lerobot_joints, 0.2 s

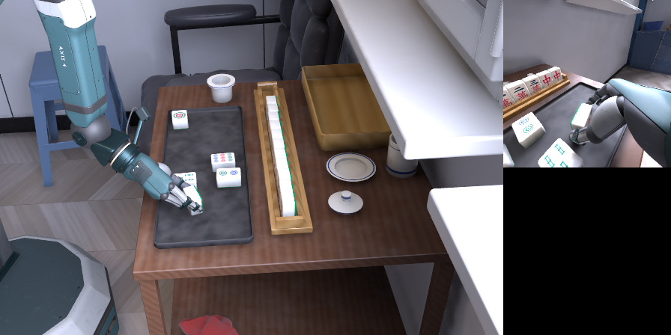R joints 13 80 101 -56 58, 612 -91 34, 57 39 -72, 56 -83 0, 38, tips 16 10 125, 15 81 126, 7 44 67. Torso joints 734. Camera 930 -972 779, -17 79 -59, 98 19 -3
{"j1.pos": 13.1, "j2.pos": 80.1, "j3.pos": 101.2, "j4.pos": -55.9, "j5.pos": 57.8, "grip.pos": 40, "thumb_x.pos": 15.7, "thumb_y.pos": 9.7, "thumb_z.pos": 124.6, "index_x.pos": 14.8, "index_y.pos": 81.3, "index_z.pos": 125.5, "middle_x.pos": 6.5, "middle_y.pos": 44.4, "middle_z.pos": 67.1, "t1.pos": 734.4}

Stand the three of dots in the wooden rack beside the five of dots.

{"j1.pos": 12.9, "j2.pos": 77.3, "j3.pos": 103.0, "j4.pos": -53.7, "j5.pos": 56.0, "grip.pos": 42, "thumb_x.pos": 15.7, "thumb_y.pos": 8.6, "thumb_z.pos": 124.6, "index_x.pos": 14.9, "index_y.pos": 85.1, "index_z.pos": 125.0, "middle_x.pos": 6.5, "middle_y.pos": 43.4, "middle_z.pos": 72.1, "t1.pos": 734.6}
